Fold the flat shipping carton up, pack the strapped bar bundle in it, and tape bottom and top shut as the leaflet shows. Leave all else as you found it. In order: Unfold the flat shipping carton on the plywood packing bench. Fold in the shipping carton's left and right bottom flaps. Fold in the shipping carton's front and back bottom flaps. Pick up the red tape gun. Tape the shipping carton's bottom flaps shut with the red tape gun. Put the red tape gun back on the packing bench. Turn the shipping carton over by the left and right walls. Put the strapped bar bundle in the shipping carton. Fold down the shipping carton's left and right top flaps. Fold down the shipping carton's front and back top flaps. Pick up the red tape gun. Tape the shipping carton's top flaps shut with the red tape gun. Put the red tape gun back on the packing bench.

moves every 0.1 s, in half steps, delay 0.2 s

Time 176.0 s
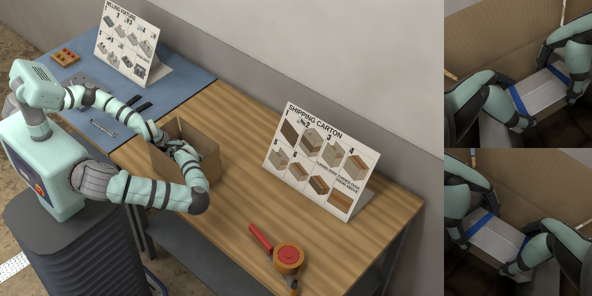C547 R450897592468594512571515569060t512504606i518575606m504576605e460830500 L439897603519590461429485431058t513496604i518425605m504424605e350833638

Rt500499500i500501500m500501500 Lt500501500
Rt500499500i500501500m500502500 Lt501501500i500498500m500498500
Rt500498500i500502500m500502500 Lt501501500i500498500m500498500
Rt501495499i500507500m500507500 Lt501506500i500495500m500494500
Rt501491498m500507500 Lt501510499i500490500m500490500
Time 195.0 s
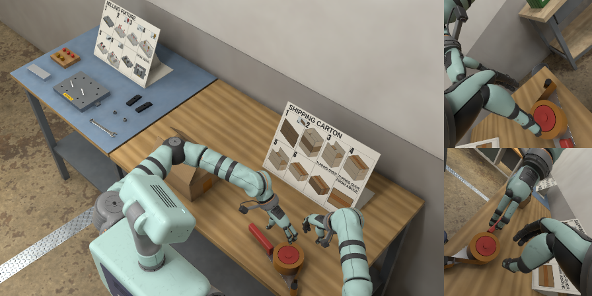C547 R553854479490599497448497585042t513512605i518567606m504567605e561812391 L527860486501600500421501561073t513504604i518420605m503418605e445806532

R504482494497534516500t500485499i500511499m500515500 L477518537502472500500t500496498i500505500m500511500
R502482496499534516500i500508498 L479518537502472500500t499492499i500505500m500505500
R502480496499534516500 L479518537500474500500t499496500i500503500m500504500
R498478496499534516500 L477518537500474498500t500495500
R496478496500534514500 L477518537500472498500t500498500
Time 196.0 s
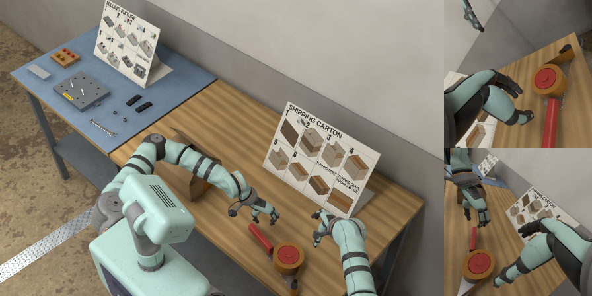C547 R554844478463592511513493599081t512490603i518589604m504590605e562805377 L516872507502600500401502512036t513485604i518437605m503436605e428809540

R490470498505532516500 L483520527500472500500
R490470498507532516500 L483520527500472500500
R490470500508534514500 L483520525500472500500
R488470500510534514500 L483522521500472500500
R488468500512532514500 L485524518500472500500
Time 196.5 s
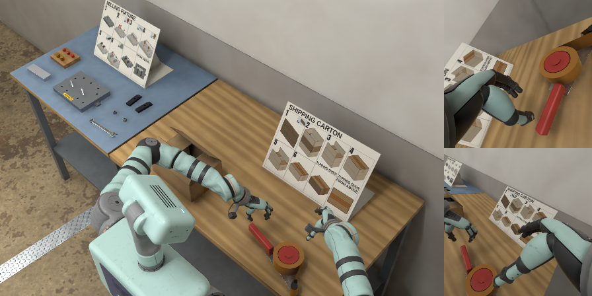C547 R552837478456585530545492589081t512489603i518589604m504590605e561799371 L512878515502600500401502485040t513487604i518434605m503434605e422814541

R488470498512532514500 L489524516500474502500
R490472498511532516500 L492526514500472502500
R492472498513532516500 L492528510500472500500
R494474498518532515500 L494528506500472500500e510522490
R494478496518530515500 L494528502500474500500
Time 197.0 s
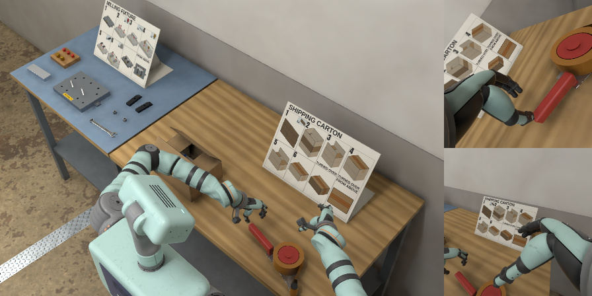C547 R550829479458575552571492570081t512489603i518589604m504590605e560796366 L509885520501600499409500459040t513487604i518434605m503434605e421821540

R498482494519528517500 L496516500502484500500
R502486494521526517500
R506490494523524517500
R512496492525520519500
R520502489527516519500e489546478
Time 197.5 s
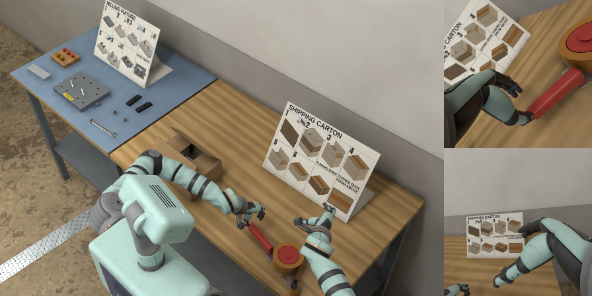C547 R551823478465557574588493547081t512489603i518589604m504590605e559802362 L508890521500600500416500446040t513487604i518434605m503434605e423826538

R524508487529514519500e487552474
R530516487531508521500e479574473
R536522487531502523500e473586475
R541522485529496523500e471576477
R541526483527492523500e473566483
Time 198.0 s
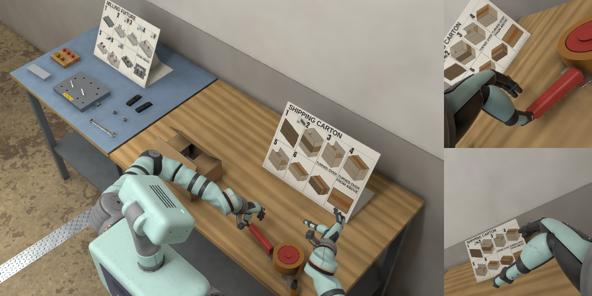C547 R558825476467528590594500535081t512489603i518589604m504590605e556816356 L508890520500600500416500446040t513487604i518434605m503434605e423826538

R541524485527488525500
R538522487525484525500
R536518487521480523500
R532516489519478523500
R528510491517476523500
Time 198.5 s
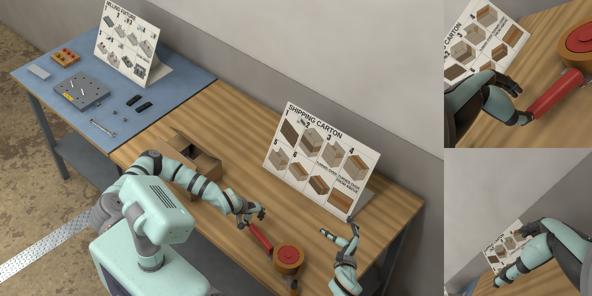C547 R569831472453497588588511547081t512489603i518589604m504590605e550828352 L509890520500600500416500446040t513487604i518434605m503434605e423826538

R524504493515474523500
R518500493511474522500
R512496494509474520500
R506496498506482512500
hold
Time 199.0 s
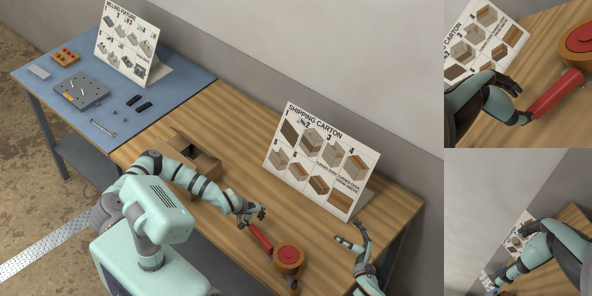C547 R576833469437473573570520568081t512489603i518589604m504590605e555821358 L509890520500600500416500446040t513487604i518434605m503434605e423826538

hold
hold
hold
Rt501501500
Rt520513502i501507497m500504499
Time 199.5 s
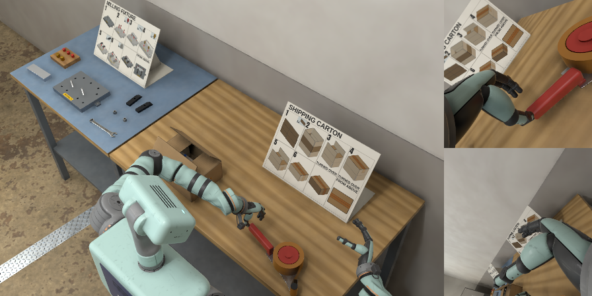C547 R577833469434470569566522572081t512489603i518589604m504590605e556821361 L508890520500600500416500446040t513487604i518434605m503434605e423826538

Rt544538495i502516492m500512497
Rt550563479i504526482m500524492
Rt528577463i504524481m500532484
Rt496568462m500525485
hold
Rt489515491i500503496m500504496
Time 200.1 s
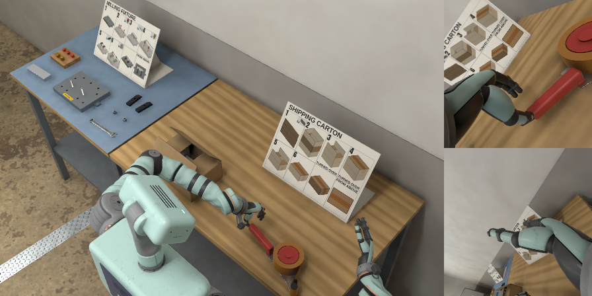C547 R577833469434470569566522572056t566544588i521611591m504613598e556821361 L509890520500600500416500446040t513487604i518434605m503434605e423826538

R496496500t493504499i499492505m500496503
Rt500499502i498473510m500479511
Rt501498502i498458505m500459511
Rt502497503i498461496m500454502
Rm500465495
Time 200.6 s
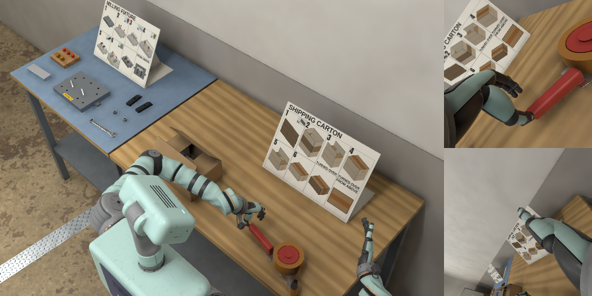C547 R577833469434470569566522572017t552584564i521607593m504620593e556821360 L509890520500600500416500446040t513487604i518434605m503434605e423826538

hold
Rt501499500i500497498
hold
L498506500
L496530500
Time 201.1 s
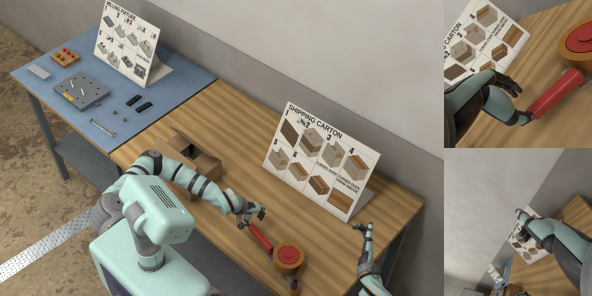C547 R577833469434470569566522572000t553581567i519569588m504572594e556821360 L509890520500600500416500446040t513487604i518434605m503434605e423826538

L494550500t500499500
L496550500500500500500t500494500i500504500m500502500
L496542500t500497500i500503500m500503500
L496526500t500495500i500505500m500505500
L498512500t500496500i500505500m500505500
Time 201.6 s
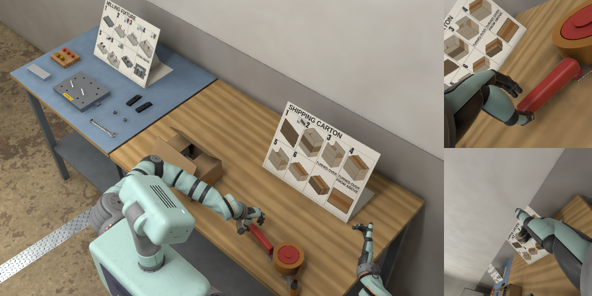C547 R577833469434470569566522572000t554581567i519568588m504571594e556821360 L508900521500600500416500446038t513486604i518435605m503435605e423831535

L498504500i500505500m500504500
Lt500496500i500505500m500505500
Lt500496500i500505500m500504500
Lt500496500i500505500m500504500
Lt500496500i500505500m500505500
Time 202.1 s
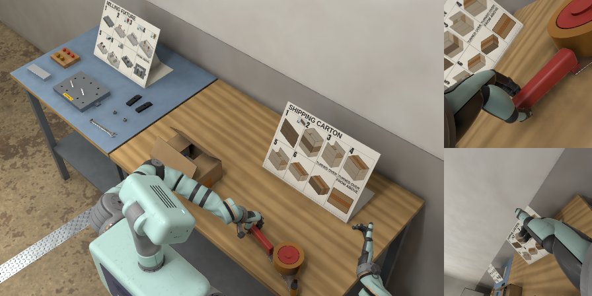C547 R577833469434470569566522572000t554581567i519568588m504571594e556821360 L508904521500600500416500446026t513480604i518442605m504441605e423834534

Lt500496500i500500499
Lt500499500i500502500m500501500
Lt501486496i500510497m500503498
Lt502475491i499518494m500507497
Lt503469486i499522491m500510496
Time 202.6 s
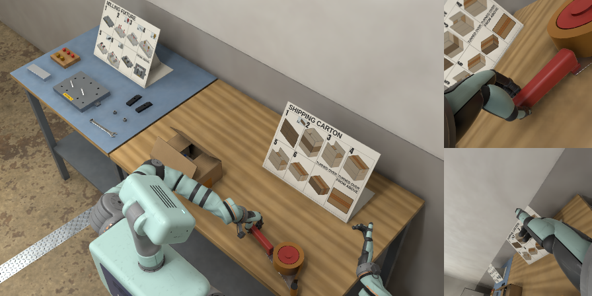C547 R577833469434470569566522572000t554581567i519568588m504571594e556821360 L508904521500600500416500446020t513477605i518445606m503445605e423834534

hold
Lt503469486i499522491m501511496
L500496500t503470486
hold
hold
hold
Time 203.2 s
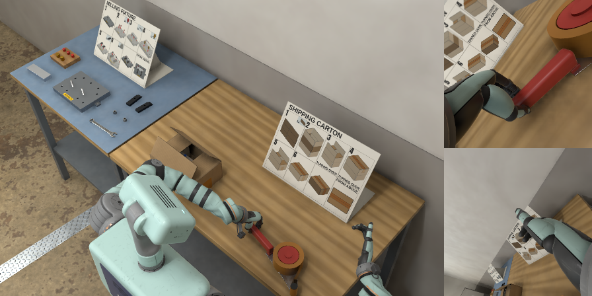C547 R577833469434470569566522572000t554581567i519568588m504571594e556821360 L508904521500600500416500446016t512475604i514447605m504446605e423834534

L506476500500502500500
L516454501500506500500e514466510
L526432499500510500500
L536414495500512500500
L542408489500514498500i503523490m500511495
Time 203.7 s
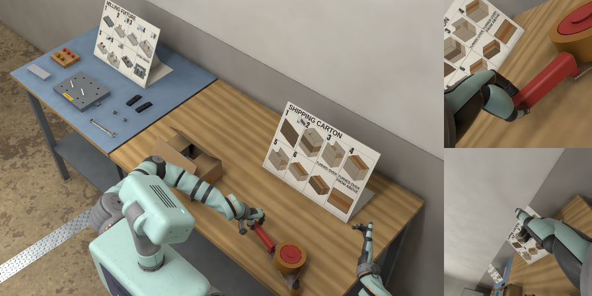C547 R577833469434470569566521572000t554581567i519568588m504571594e556821361 L511898521500600500414500449016t511475604i514447606m504446605e425831535

L543408481500514498500
L545410473500514500500
L545414467500514500500e542448493
L545418459498514498500e542452489
L546422453498514498500e545458483
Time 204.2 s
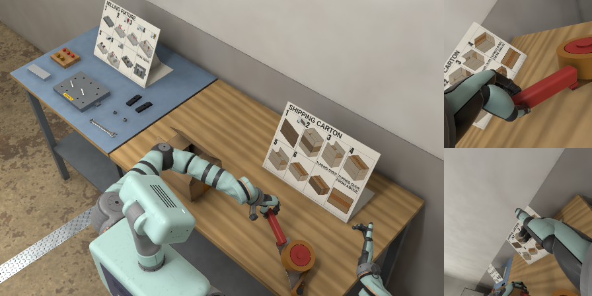C547 R577833469434470569566522572000t554581567i519568588m504571594e556821360 L524874516499600500408499461016t513475604i518446606m503446605e433817536

L544426445500516498500
L540430439500516498500
L538436433498514498500
L536440429498514498500
L533446423498514498500
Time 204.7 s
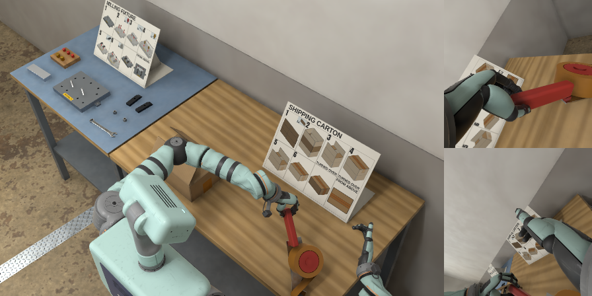C547 R577833469434470569566522572000t554581567i519568588m504571594e556821360 L536855501499600500403499474016t513475604i518446606m503447604e446805531

L529452417498514498500
L525458413498516498500
L521462413500516498500m500509497
L513462416500516498500
L504458432498518498500
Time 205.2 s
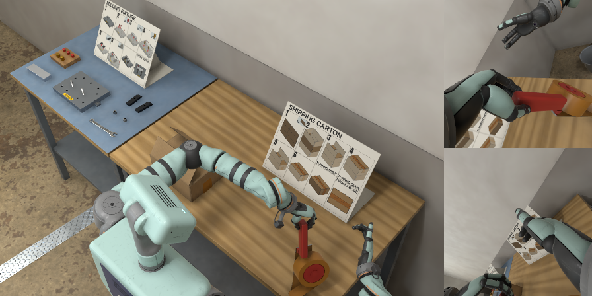C547 R577833469434470569566522572000t554581567i519568588m504571594e556821360 L545843479499600500401499488016t513475604i518446606m503447604e459798520

L484448487498518498500
R492496504 L463442545498518498500
R477494519 L450444574498518498500
R463494535 L447452582498514500500
R451496544 L447458584498512500500
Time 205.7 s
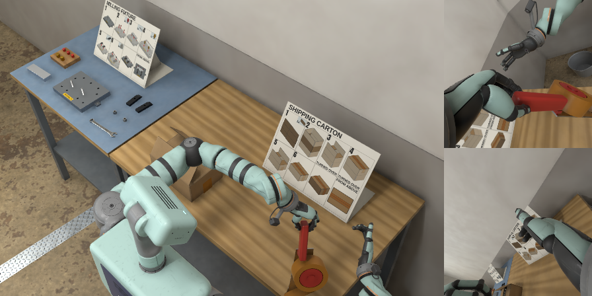C547 R576833469434469569566522572000t554581567i519568588m504571594e556821361 L543831474501600501400501504016t513475604i518446606m502447605e461793519

R444496548 L447462582498512500500
R440496554e497538532 L445468580500512502500
R434496560 L445472580500512502500
R430496564 L443480584498512500500
R428494568 L441484588498512500500
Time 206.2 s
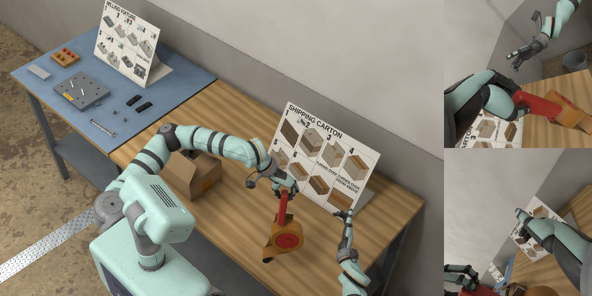C547 R563833483434470569566521572000t554581567i519568588m504571594e556827366 L529822497501600500401501517016t513475604i518446606m502447605e443791533

R426494570 L441492588500514502500
R426496570 L443496584500516502500
R430496566 L458496563500516500500
R432496560 L473496537500514500500
R438496554 L485496516500508500500
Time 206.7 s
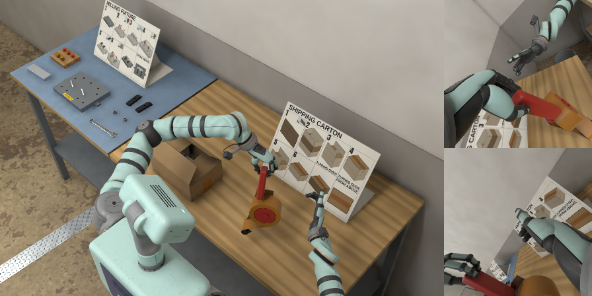C547 R543832503434469569566521572000t554581567i519568588m504571594e553839381 L515820519501600500405501530016t512475604i518446606m502446605e425795541

R444496548
R453496542 L498494496500500502500
R461496535
R477496519
hold
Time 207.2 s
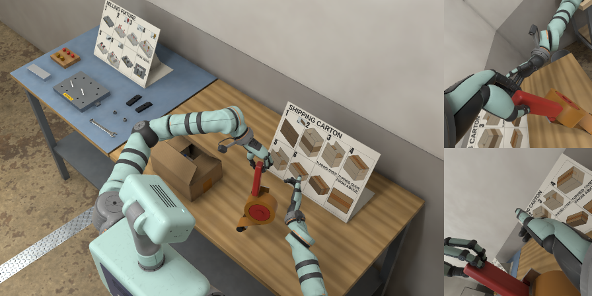C547 R528832517434469569566521572000t554581567i519568588m504571594e545848397 L513820523500600500406500535016t512475604i518446606m502446605e422796542

hold
hold
hold
hold
R500498496 L498496496
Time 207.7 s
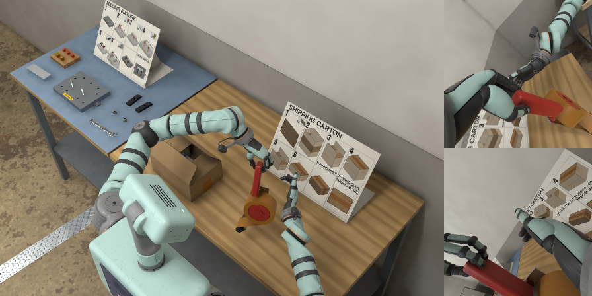C547 R527832519434470569566521572000t554581567i519568588m504571594e543850400 L513820523500600500406500535016t512475604i518446606m502446605e422796542

hold
L498494496
R498496496
hold
R494498498
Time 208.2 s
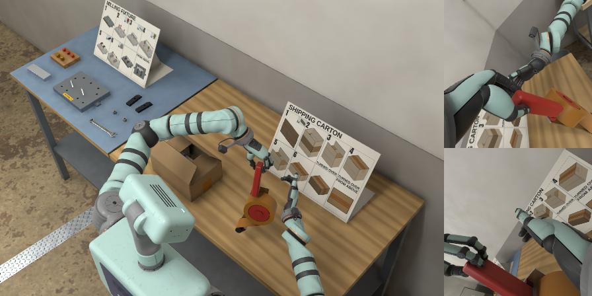C547 R527832519434470569566522572000t554581567i519568588m504571594e544850399 L513820523500600500406500535016t512475604i518446606m502446605e422796542

R464504511506496506500
R429512526512492514500
R415506529510494510500 Lt505471487i498524489m502510496
R419496523504498504500
R435490518
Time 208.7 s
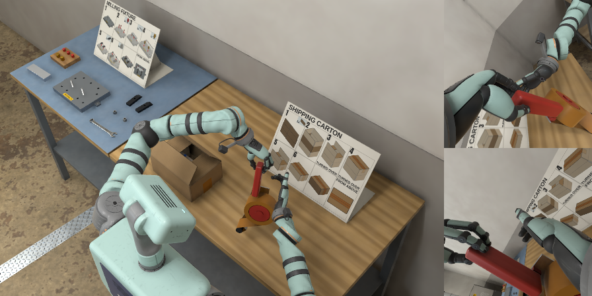C547 R517834522434462565562522576000t554581567i519568588m504571594e538855403 L513820522500600500406500535016t512475604i518446606m502446605e422796542

R450490512i500494498m500494497
R466494505i500495496m500493495
R480496501t499500500i500494496m500493495
R490496500t497501500i500495497m500494497
Rt500499500i500498500m500498500
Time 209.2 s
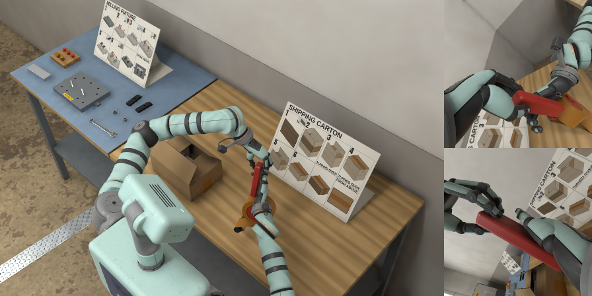C547 R503833527434461564561522576000t554581567i519563585m504566590e525862410 L513820523500600500406500535016t513475604i521447606m505446605e422796542

Rt501499500i499495498m500494497
Ri499491493m501490492
Lt506470487
Ri500492492m500492491
Ri500497497m500493491 Li496524488
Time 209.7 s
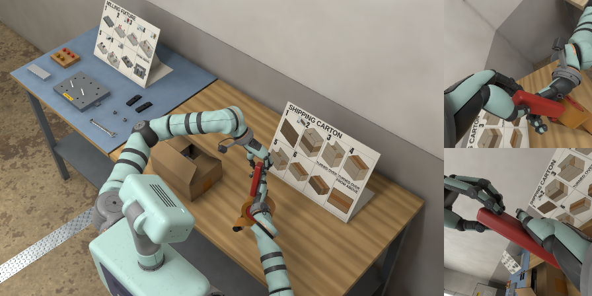C547 R502833527434461564561522576000t553581566i519554580m504556584e524862411 L513820523500600500406500535016t513475604i521447606m505446605e422796542

Ri500501501m500494491
Rm500494490
Rm500494490 Lt506470486i500523489
Rm500495490
Ri500498498m500500499
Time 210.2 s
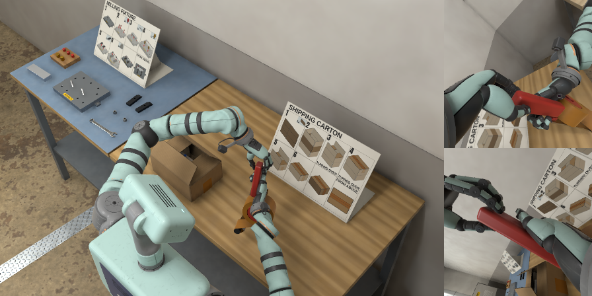C547 R502833527434461564561522576000t553580566i518552578m504546570e525862411 L513820523500600500406500535016t513476604i516447606m504447605e422796542

Rm500499498
Ri500497497m500499497
Ri500496496m500499496
Ri500496495m500499495
Ri500496495 L500498496t503475490i502519492m500507497
Rm500499495 L500496496t501490497i501507498m500503499
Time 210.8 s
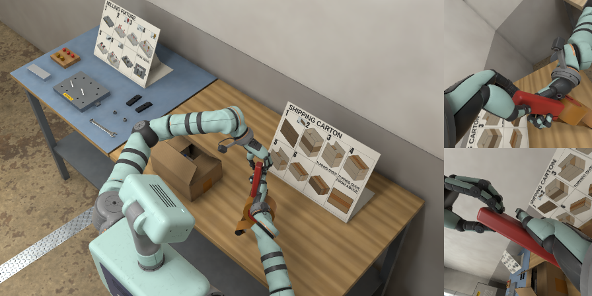C547 R502833527434461564561522576000t554580566i518550577m504542567e525862411 L513820523500600500406500535016t514476604i515447605m504447605e422796542

Ri501497496 Lt500501500i499500500m500499500
Ri501497496m500499495 Lt500501500i498499500m500499500
Lt500501500i499498500m500498500
Ri499497496m500499495 Lt500501500i499498500m500498500
Ri500497496m500499495 Lt500504500i499495500m500495500
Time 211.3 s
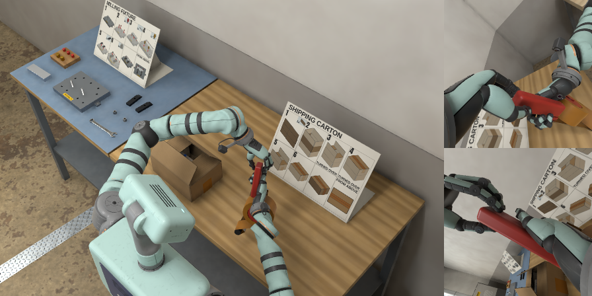C547 R502833527434461564561522576000t554580566i519547574m504542566e524862411 L513820522500600500406500535020t514478605i515446606m504446605e422796542

Lt500510500i501489499m500490500
Ri500497496 Lt499513500i501486499m500489500
Ri500498495 Li502489500m499489500
Ri500498496m500499497 Lt499506500i502494500
Ri500498497m500499496
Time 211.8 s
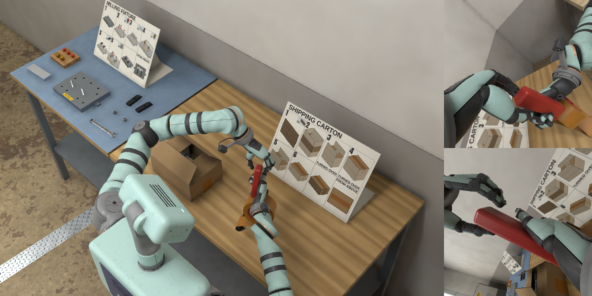C547 R502833527434460564561522576000t554580566i519544572m504541565e524862411 L513820523500600500406500535037t514486605i515436605m504437605e422796542

Ri500498497 Lm500499500
hold
Ri500498496
Lt500499500
L498494498
L498492498
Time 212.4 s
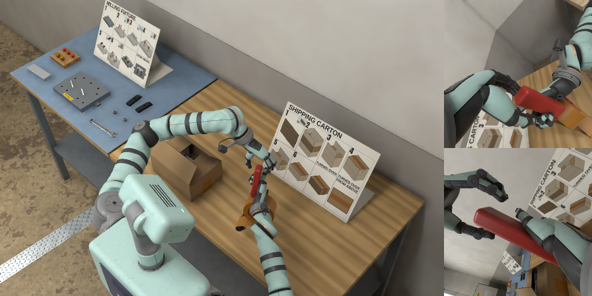C547 R502833527434460564561522576000t554580566i518542572m504540565e524862411 L513820523500600500406500535049t513492605i517430605m503430605e422796542

L500488496
L500476496
L498464496
L498446496
L498434496
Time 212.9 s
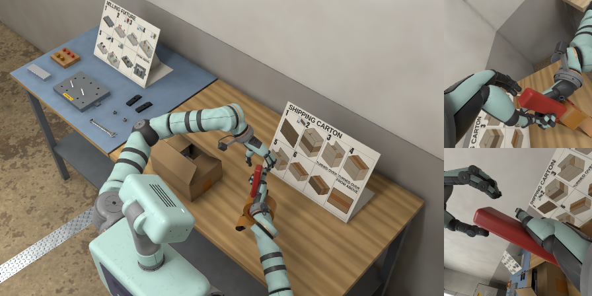C547 R502833527434460564561522576000t554580566i518542572m504540565e524862411 L513817523500600500406500535048t513491605i517430605m503430605e423795542

L498452496
hold
hold
hold
hold
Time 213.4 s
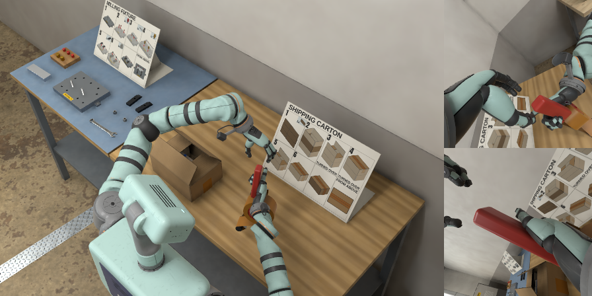C547 R502833527434460564561522576000t554580566i518542572m504540565e524862411 L513807522500600500406500535048t513491605i517430605m503430605e424788541

hold
R498494498
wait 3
R525498469498516498500e487518472 L492504510503496484500t500505500i500495500m500495500
R554500442500530496500m500500497e464542443 L485514522503492470500t500511500i500489500m500489500
R564506428500534494500i500498496e454546434 L485528522503490466500t500516499i500484500m500484500
R564514426500534496500i500498495m500500496e454540436 L489544520503490464500t500516498i500485499m500484500
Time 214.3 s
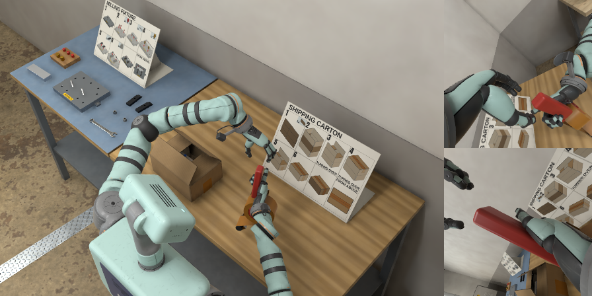C547 R505833525437461567565522573000t555580566i518542571m504540565e523864408 L513807524505600500406505534050t513492605i517429605m503430605e421790542

R568518426500532496500 L499562518503490464500
R570520426500530496500i500498495 L509578518501488466500
R570520426500526496500m500499495 L518590513499486468500
R570518426500524496500i500498495 L524598505499484470500
R572512426502522496500 L528598493497484474500
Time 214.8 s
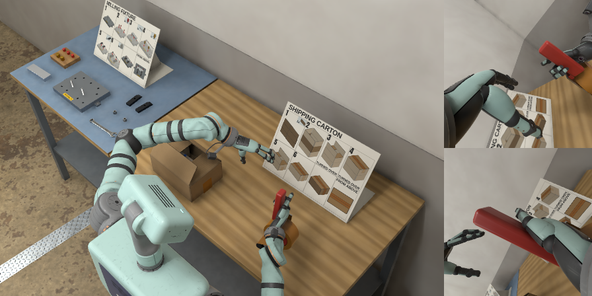C547 R524838506459463583585519550000t555580566i518541571m504540564e511874390 L513822530537593504409535524081t513510603i517411604m503410605e406809544

R572508428502518496500i500498495m500499495 L531596483495484480500
R574502428500516496500 L537590471494482486500
R578498431500514496500i500498495 L541582457492482490500e538616433
R580490435500512496500m500499495 L544562437488480500500
R580480437500508496500 L543538423484476511500
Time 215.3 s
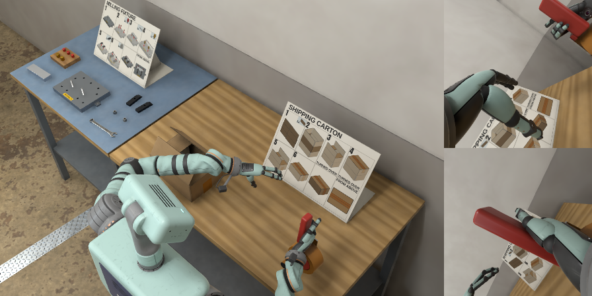C547 R545842487474463589593515534000t555580566i518540570m504539564e509875375 L521848528555583508417554509081t513511603i517411604m503410605e406837535

R580474439500504496500i500498495 L537510423483478521500
R580470441498502496500m500500494 L526488429485480528500
R580464445498498496500 L518476441489482532500
R578462447500494496500 L512474450491484532500
R578464447500492494500 L509478458491486532500
